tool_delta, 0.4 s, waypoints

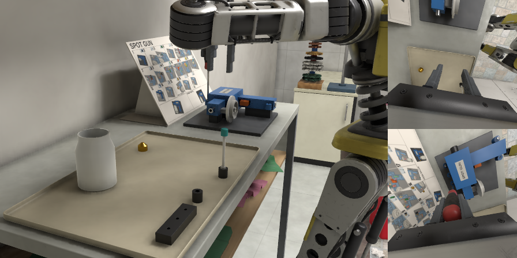R 51 165 1317, 1 100 1, 86 0 -52, 29. L 71 168 1048, 0 100 0, 89 0 -47, 46. Base. Camera 391, 0 31 95, 100 -1 0

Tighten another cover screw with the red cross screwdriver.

R500500492500500500490 L500500500 B500500500
